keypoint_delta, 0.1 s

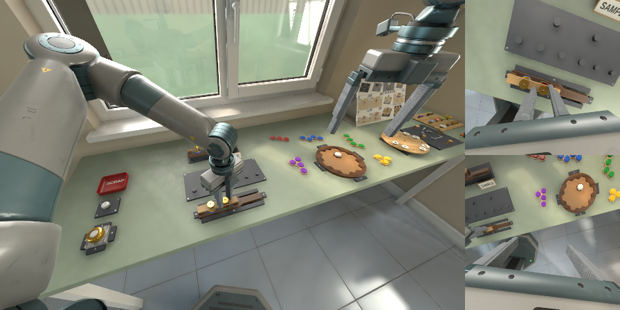R 325 218 334, 0 100 0, 100 0 -9, 128. L -28 488 300, 0 100 0, 71 0 71, 33. Camera 539, 0 67 74, 100 0 0

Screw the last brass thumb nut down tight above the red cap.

R500500500500500500500500500 L500500500503500498497500504
